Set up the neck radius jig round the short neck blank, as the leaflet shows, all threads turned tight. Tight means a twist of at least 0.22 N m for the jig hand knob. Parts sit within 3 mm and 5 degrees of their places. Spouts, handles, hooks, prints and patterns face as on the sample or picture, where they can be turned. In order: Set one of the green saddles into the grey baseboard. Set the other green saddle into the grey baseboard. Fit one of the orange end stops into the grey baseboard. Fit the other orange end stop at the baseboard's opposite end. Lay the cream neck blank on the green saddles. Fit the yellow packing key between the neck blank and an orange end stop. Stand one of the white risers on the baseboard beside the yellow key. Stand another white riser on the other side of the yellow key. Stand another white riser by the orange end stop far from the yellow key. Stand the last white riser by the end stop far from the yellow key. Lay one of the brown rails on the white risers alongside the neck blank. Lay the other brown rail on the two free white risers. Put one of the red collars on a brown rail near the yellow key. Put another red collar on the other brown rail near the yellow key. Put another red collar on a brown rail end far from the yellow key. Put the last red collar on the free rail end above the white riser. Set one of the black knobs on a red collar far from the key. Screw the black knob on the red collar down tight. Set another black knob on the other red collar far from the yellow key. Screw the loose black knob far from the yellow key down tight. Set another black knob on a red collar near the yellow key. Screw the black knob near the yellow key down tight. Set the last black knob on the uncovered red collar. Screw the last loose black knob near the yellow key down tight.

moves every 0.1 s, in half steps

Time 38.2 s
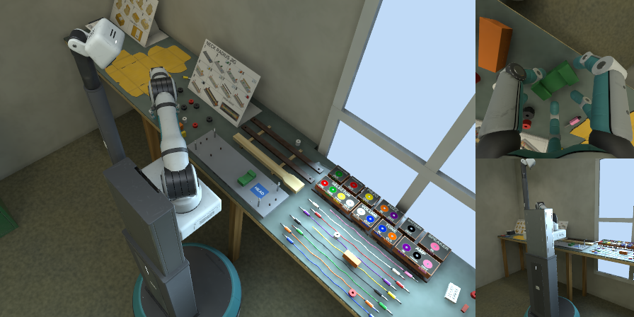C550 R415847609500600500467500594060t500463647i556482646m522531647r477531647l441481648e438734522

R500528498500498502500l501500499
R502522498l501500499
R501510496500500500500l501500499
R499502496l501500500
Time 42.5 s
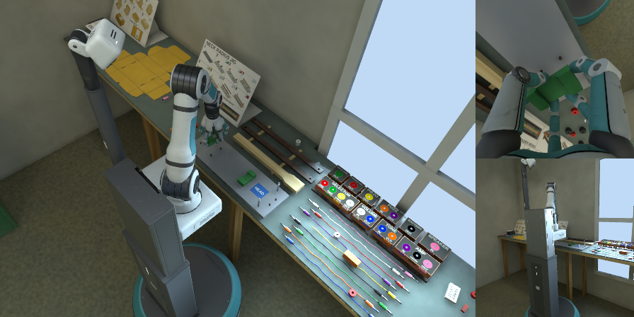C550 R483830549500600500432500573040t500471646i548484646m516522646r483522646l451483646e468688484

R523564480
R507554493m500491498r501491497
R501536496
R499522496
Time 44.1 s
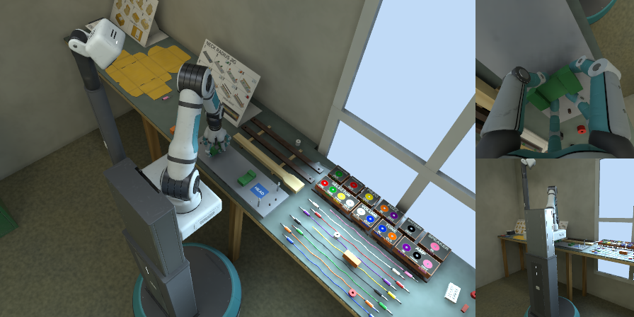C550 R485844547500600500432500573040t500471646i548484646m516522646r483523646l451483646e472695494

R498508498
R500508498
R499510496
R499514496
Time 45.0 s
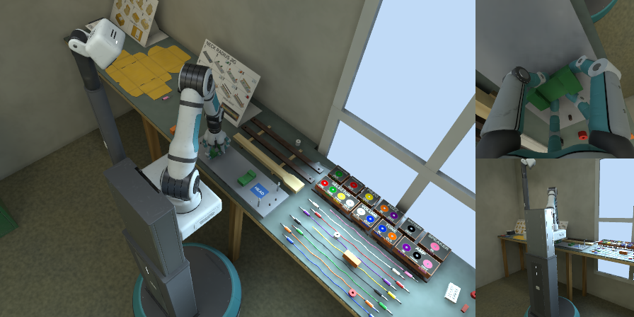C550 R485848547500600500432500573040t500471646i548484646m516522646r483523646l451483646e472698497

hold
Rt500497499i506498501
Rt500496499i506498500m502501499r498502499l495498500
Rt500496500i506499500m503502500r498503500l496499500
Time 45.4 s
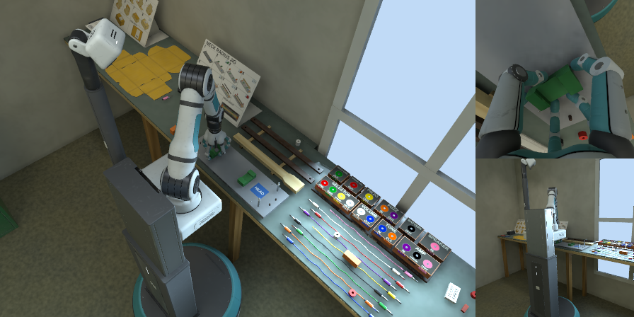C550 R485849547500600500432500573045t500468645i553482647m517524645r482524645l446481646e472698497

Rt500497501i506499500m503503501r497503501l499500500
Rt500499501i503499500m503504501r497504501
Ri500499500m502504501r497504501
Ri498500500m502504500l501500500
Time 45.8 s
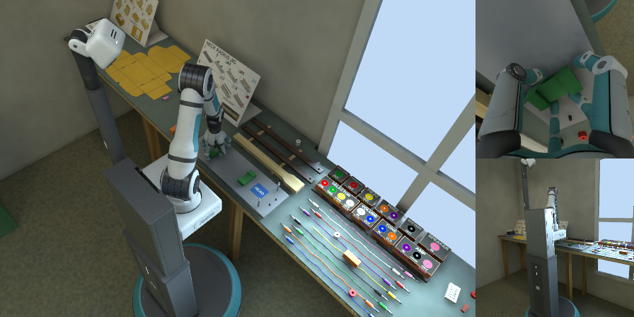C550 R485849547500600500432500573054t500465646i557481646m521528646r479528646l444481646e472698497

Rm502503500
hold
Rr499501500
R502496498i498501500
R502480498
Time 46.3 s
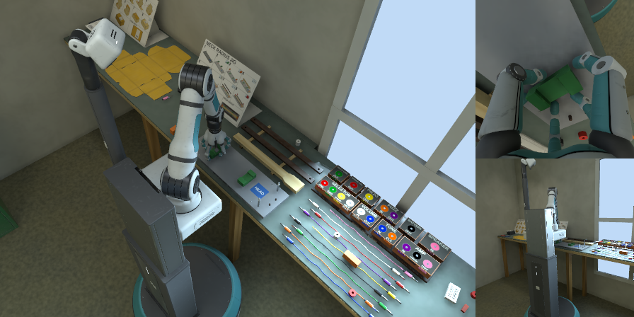C550 R485848547500600500432500573058t500465646i556481646m522531646r478530646l445481646e472698497

R500460498i500501500
R498434498t500499500i501500500l500501500
R492418501498500498500t500499500r500501500
R476414514495498497500t500499500l499500500
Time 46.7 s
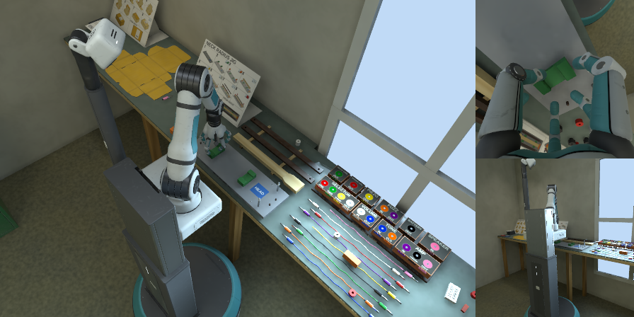C550 R484835548501600499432501573058t500464646i555482646m522531646r477531646l444482646e470691488

R457422530495496495500t500499500i501500500
R439442544495496495500t500499500
R428464552493498495500t500500501
R421482555493498495500m500501500
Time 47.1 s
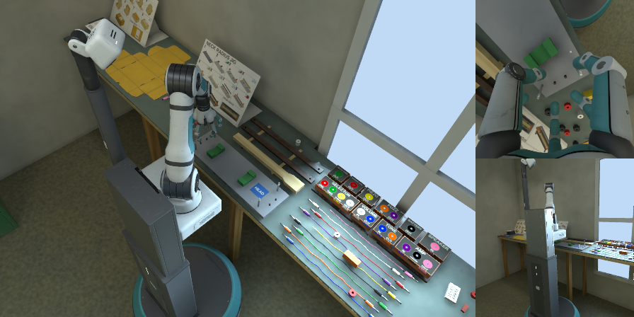C550 R472822557505600495431507572059t500463646i556482646m522531646r477531646l444481646e463689487

R419492557493496495500
R419498557493496495500
R419500555493496495500m500500501
R421500555495498495500
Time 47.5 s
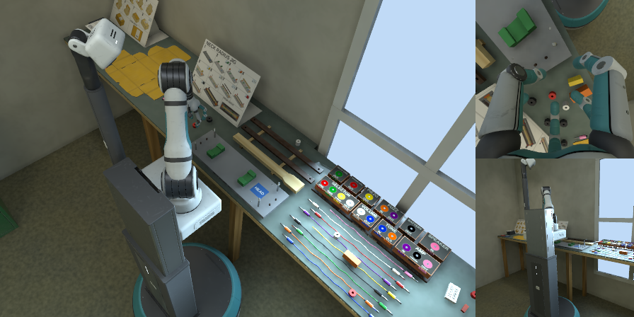C550 R453822571510599489429515569060t500464647i556482646m523531646r477531646l444481646e454697497

R421504555497498496500
R424518552498498498500
R432536549
R448556538500500500500
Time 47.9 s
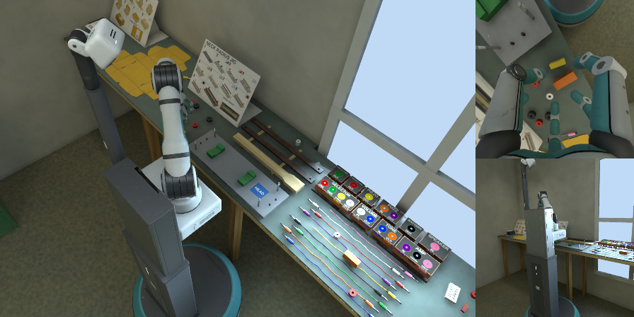C550 R437826583512598486429518568059t500464647i556482646m522531647r477531646l444481646e446708508

R465568523
R483558509
R494540501
R498518498
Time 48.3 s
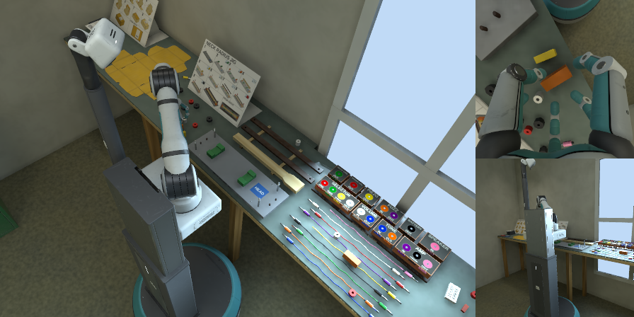C550 R432839587512598486429518568059t500464647i556482646m522531647r477531646l444481646e443717514

hold
hold
R502498498
R502498498
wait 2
Rt500505500i495502500m499498501r501498501l505502500
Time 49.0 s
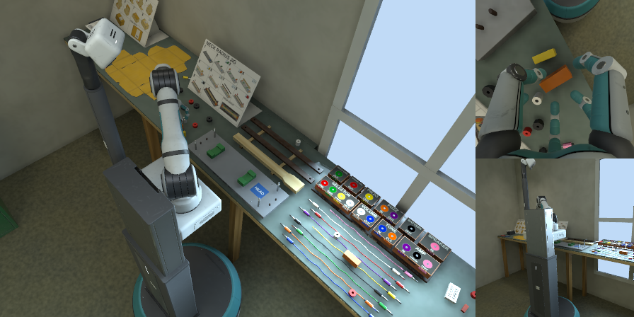C550 R432840587512598487429518568059t500464647i556482646m522531647r477531646l444481646e443717515

hold
Rt500505500
Ri496501500m498497500r501498501l504502500
Ri497501500m497497499r502498500l504501500
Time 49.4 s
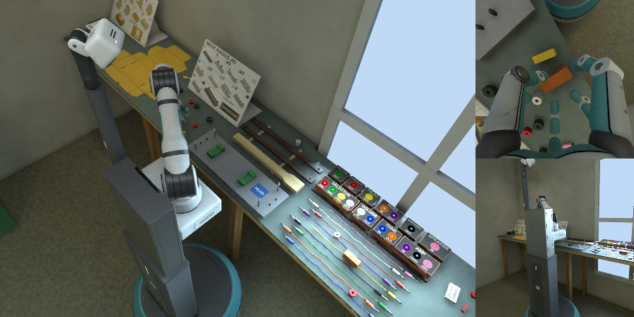C550 R432840587512598487429518568053t500469647i551484646m521529648r478530647l449483646e443717515

Rm497497499r502498500l503501500
Rm497497499r502497500
Rm498497500r502497500
Rm498497500r502497500
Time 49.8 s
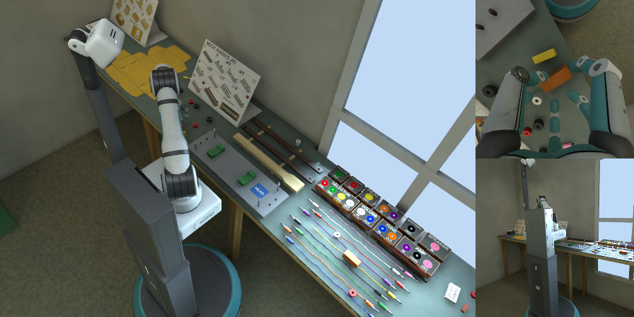C550 R432840587512598487429518568046t500469647i549484647m518525647r481526647l451484646e443717515

Rm499497500r502497499
Rr502497499
hold
R500500498500500498500
R500510498490500490500
R500524498483500485500
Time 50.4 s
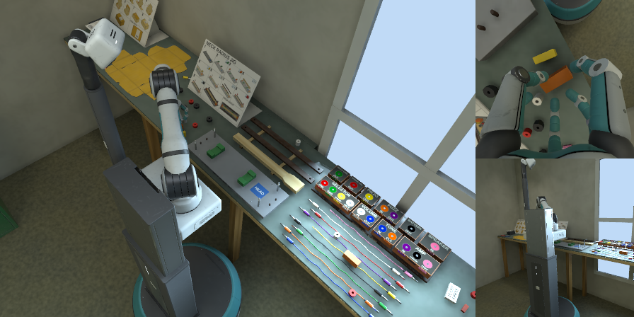C550 R432841587515597484429523567043t500469647i549484647m517523647r483524647l451484646e442720516

R498536500488500488500
R500540498
R501536496
R502526498
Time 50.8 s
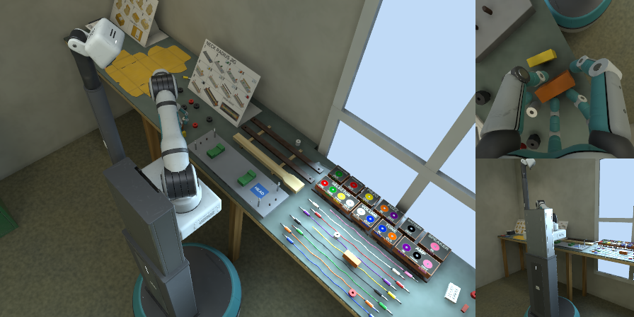C550 R432849587521595478431530566043t500469647i549484647m517523647r483524647l451484646e439729520

R500514498
hold
Rm499500500
Rm499501500
Rr501500501
hold
Rr502500501
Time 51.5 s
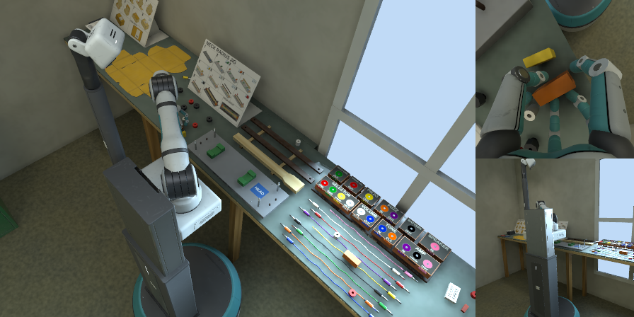C550 R432851587520595478431530566042t500469647i549484647m516523647r483523647l451484646e439730521

Rm501500500
Rt500502500i498500500m499498500r501498500l501501500
Rt500505500i495501500m497495500r503496500l505502500
Rt500505500r503495500
Rt500505500i495502500m497495500r503495500l505501500
Rt500506500i495502500m497495500r504495500l505501500
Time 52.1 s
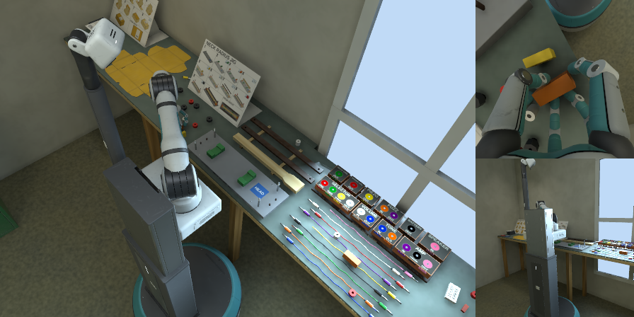C550 R432851587520595478431530566031t500474647i545485647m514519647r487518647l455486646e439730521

Rt500506500i495502500m497495500r504495499l505501500
Rt500501499i495502500m497495499r501499499
Rt500500499i501500500m500500499l504502500
Rt500506497i496501499m497496497r503495497l503501499
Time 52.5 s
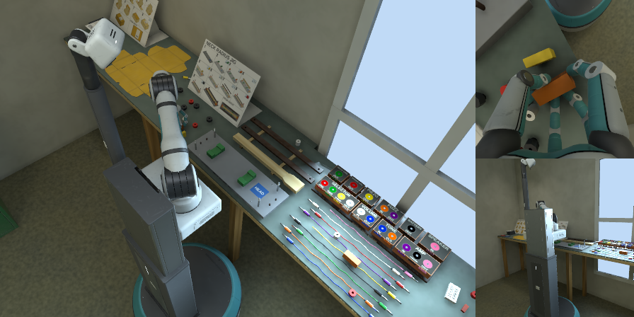C550 R432851587520595478431530566028t500475647i542486647m512517648r489517647l459486647e439730521

Rt500510497i492502498m495492496r506491496l508503498
Rt500512496i488504497m493489494r507489494l510503497
Rt500509497i490503498m495491496r505491496l508502498
hold
